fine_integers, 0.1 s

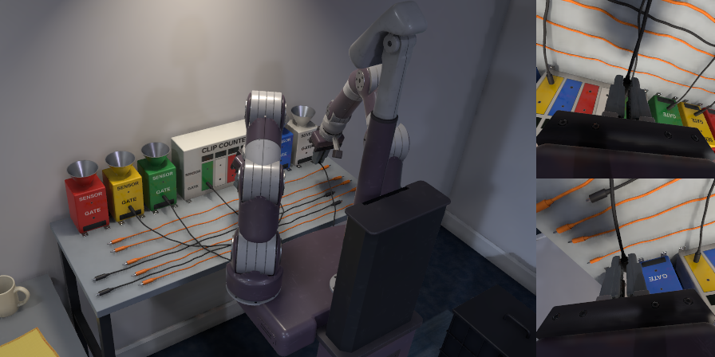R 460 -313 919, 33 -5 -94, 14 99 0, 11. L 456 -15 919, 33 7 -94, -16 99 1, 10. Base. Camera -717 739 1907, 67 -48 -57, -55 -83 7
45966,-31262,91875,2027,27925,-318,1057,45632,-1534,91891,-2146,27891,584,1041,0,0,0

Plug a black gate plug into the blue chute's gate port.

49436,-30888,89827,912,27556,-160,30,49134,-5548,89870,-941,27534,247,0,-18,-1,-1
